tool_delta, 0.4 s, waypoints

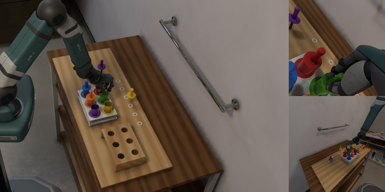R -46 1377 1323, 0 100 1, 79 -1 61, 7, tips 15 33 124, 24 53 126, 6 56 125. Base. Camera 2302, 8 72 69, 99 -10 0

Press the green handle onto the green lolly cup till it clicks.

R504502482500500500532t501485500i500521499m500514500 B500500500
